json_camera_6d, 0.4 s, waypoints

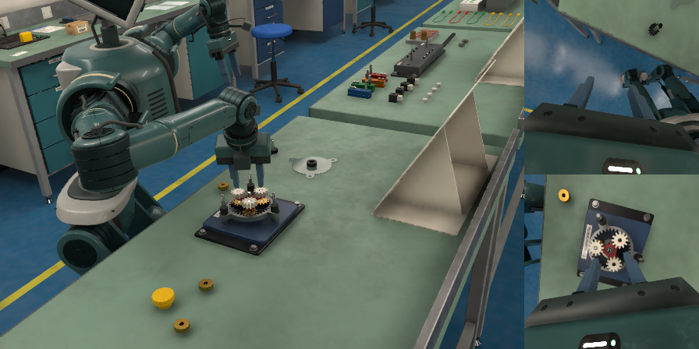R -30 14 1168, 9 70 71, 99 -3 -10, 42. L -91 -299 1621, 25 89 38, -38 45 -81, 61. Base. Camera 669, -6 -88 -46
{"right": {"position": [-0.030, 0.014, 1.168], "rotation": [0.049, -0.714, 0.699, 0.995, -0.028, -0.098], "gripper": 0.042}, "left": {"position": [-0.091, -0.299, 1.621], "rotation": [0.892, -0.061, -0.448, -0.377, 0.448, -0.811], "gripper": 0.061}, "base": [0.000, 0.000, 0.000]}

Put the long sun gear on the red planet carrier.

{"right": {"position": [-0.011, -0.063, 1.309], "rotation": [0.032, -0.652, 0.758, 0.996, -0.042, -0.078], "gripper": 0.038}, "left": {"position": [-0.091, -0.299, 1.621], "rotation": [0.892, -0.061, -0.448, -0.377, 0.447, -0.811], "gripper": 0.061}, "base": [0.000, 0.000, 0.000]}
